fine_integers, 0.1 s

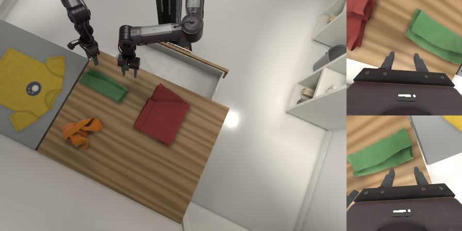R 583 -147 948, 33 0 -94, -31 -94 -11, 54. L 567 79 938, 35 0 -94, 28 -95 10, 54. Base. Camera 870 490 2011, -18 -8 -98, -43 90 0
58288,-14679,94754,-30001,5043,-5095,5373,56720,7934,93767,30077,4590,5469,5373,0,0,0

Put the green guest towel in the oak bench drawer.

61024,-14834,93952,-30375,3269,-5047,5373,60343,6192,93587,30557,2939,5120,5373,-2,-2,1
